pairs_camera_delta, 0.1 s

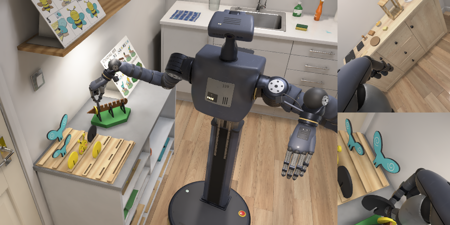R -395 -69 1803, -8 82 56, -93 14 -33, 0, tips 15 40 124, 16 56 125, 7 45 63, -10 43 56, -22 42 51. L 399 163 1072, -2 80 60, 46 -52 71, 96, tips 15 12 123, 21 -106 124, 4 -106 125, -13 -107 122, -28 -104 102. Base. Camera 1223, 2 -80 -60

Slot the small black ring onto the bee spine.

R: position x=-9 y=-32 z=+36 rotation rx=+0.1 ry=-4.6 rz=-2.6 thumb thumb_x=+1 thumb_y=+10 thumb_z=-4 index index_x=+2 index_y=-11 index_z=-4 middle middle_x=+0 middle_y=+0 middle_z=+0 ring ring_x=+0 ring_y=+0 ring_z=+0 little little_x=+0 little_y=+0 little_z=+0 | L: position x=+0 y=+0 z=+0 | base forward=+0 left=+0 turn_left=+0.0
